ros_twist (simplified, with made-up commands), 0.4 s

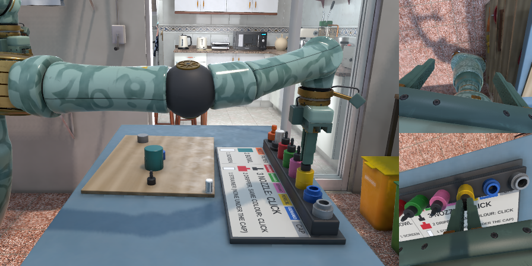R 356 -747 117, 1 1 -100, -95 -32 -1, 8. L 440 130 231, 0 0 -100, 0 -100 0, 110. Base. Camera -382 -745 384, 91 30 -30, 32 -95 1

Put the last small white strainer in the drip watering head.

right_twist: {linear: {x: 0.000, y: 0.002, z: 0.008}, angular: {x: 0.00, y: 0.00, z: 0.00}}
right_gripper: {position: 0.020}
left_twist: {linear: {x: 0.000, y: 0.000, z: 0.000}, angular: {x: 0.00, y: 0.00, z: 0.00}}
left_gripper: {position: 0.110}
cmd_vel: {linear: {x: 0.000, y: 0.000}, angular: {z: 0.000}}
